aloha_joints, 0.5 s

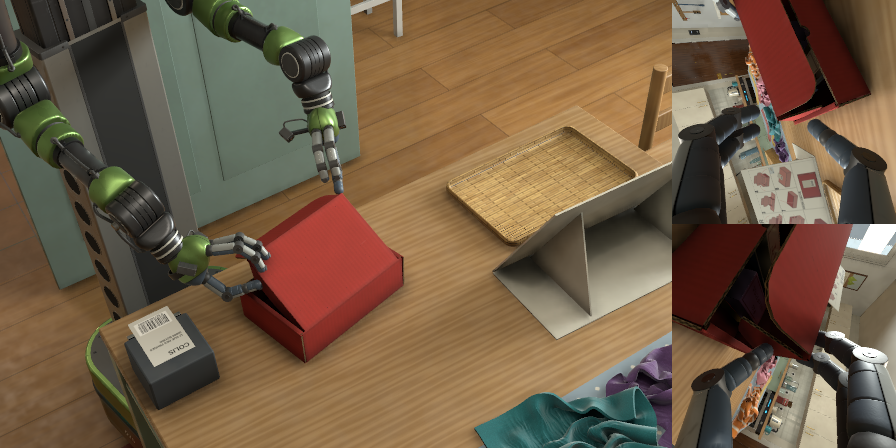R joints -3 -14 95 14 -46 -57, 510 -92 131, 72 64 -28, -3 43 90, 29, tips 0 -21 143, 12 32 146, -12 19 144. L joints 1 -23 113 7 -65 -44, 451 146 162, 76 -49 -44, -23 42 -88, 52, tips 0 35 146, 12 -34 146, -12 -34 146. Torso joints 792. Base. Camera 1490 -700 1293, -57 46 -68, 68 73 -7
[0.023, -0.402, 1.973, 0.127, -1.140, -0.769, 0.41, 0.000, 0.035, 0.146, 0.012, -0.034, 0.146, -0.012, -0.034, 0.146, -0.059, -0.245, 1.664, 0.251, -0.811, -0.987, 0.23, 0.000, -0.021, 0.143, 0.012, 0.032, 0.146, -0.012, 0.019, 0.144, 0.792, 0.000, 0.000, 0.000]

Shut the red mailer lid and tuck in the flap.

[-0.363, -0.288, 2.045, -0.045, -1.613, -0.081, 0.43, 0.000, 0.036, 0.146, 0.012, -0.035, 0.146, -0.012, -0.035, 0.146, -0.059, -0.243, 1.661, 0.252, -0.811, -0.988, 0.26, 0.000, -0.024, 0.145, 0.012, 0.029, 0.147, -0.012, 0.022, 0.146, 0.792, 0.000, 0.000, 0.000]
